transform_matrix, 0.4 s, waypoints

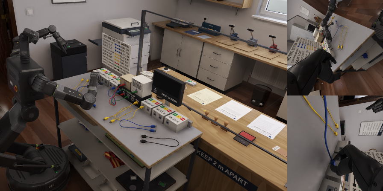R 611 -54 905, 71 3 -71, -3 100 2, 4, tips 16 33 124, 16 59 125, 7 45 63, -10 43 56, -22 42 51. L 503 401 1073, 35 0 -94, 0 100 0, 20, tips 15 -22 124, 15 -71 126, 7 -43 74, -10 -40 66, -21 -39 59. Base. Camera -499 -1743 1941, 61 62 -49, 74 -66 9
right matrix: -0.707 -0.027 0.707 0.611 -0.007 0.999 0.032 -0.054 -0.708 0.018 -0.706 0.905; gripper: 0.004; thumb: 0.016 0.033 0.124; index: 0.016 0.059 0.125; middle: 0.007 0.045 0.063; ring: -0.010 0.043 0.056; little: -0.022 0.042 0.051
left matrix: -0.938 -0.001 0.346 0.503 -0.002 1.000 -0.001 0.401 -0.346 -0.001 -0.938 1.073; gripper: 0.020; thumb: 0.015 -0.022 0.124; index: 0.015 -0.071 0.126; middle: 0.007 -0.043 0.074; ring: -0.010 -0.040 0.066; little: -0.021 -0.039 0.059
base: 0.000 0.000 0.000

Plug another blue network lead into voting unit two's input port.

right matrix: -0.704 -0.027 0.710 0.620 -0.006 0.999 0.032 -0.054 -0.711 0.018 -0.703 0.906; gripper: 0.000; thumb: 0.016 0.044 0.121; index: 0.017 0.048 0.122; ring: -0.010 0.043 0.055; little: -0.021 0.042 0.051
left matrix: -0.938 -0.001 0.346 0.503 -0.001 1.000 0.000 0.400 -0.346 0.000 -0.938 1.073; thumb: 0.015 -0.023 0.124
